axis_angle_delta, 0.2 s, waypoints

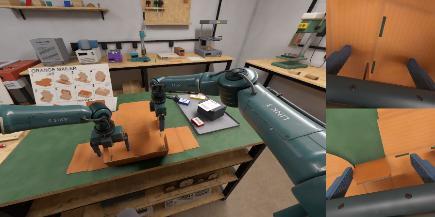R 585 -120 50, -4 0 -100, -100 2 4, 109. L 485 108 15, 0 0 -100, -1 -100 0, 109. Base. Camera 112 -21 473, 79 -20 -57, -24 -97 0

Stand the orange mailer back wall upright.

right position: -1.0 0.0 1.3; rotation: 0.00 0.97 0.24 2.1; gripper: 10.8
left position: 0.0 0.0 -1.6; rotation: 0.71 0.70 0.02 0.4; gripper: 11.0
base: 0.0 0.0 0.0
